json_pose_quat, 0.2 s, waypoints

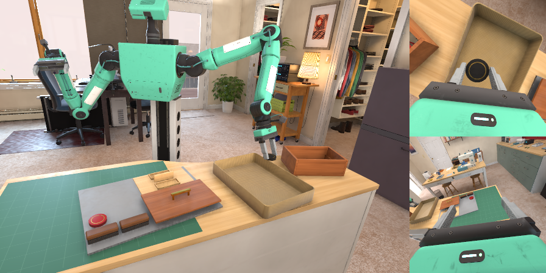R 412 -347 1153, 78 57 -28, 57 -82 -8, 110. L 359 677 861, 24 33 -91, 81 -58 1, 55. Base. Camera 1338 579 1293, -91 -19 -36, -22 97 5
{"right": {"position": [0.412, -0.347, 1.153], "rotation": [0.210, -0.769, -0.215, -0.564], "gripper": 0.110}, "left": {"position": [0.359, 0.677, 0.861], "rotation": [0.092, -0.870, -0.448, -0.186], "gripper": 0.055}, "base": [0.000, 0.000, 0.000]}

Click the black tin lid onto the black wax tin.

{"left": {"position": [0.325, 0.723, 0.863], "rotation": [0.101, -0.845, -0.494, -0.180], "gripper": 0.045}}
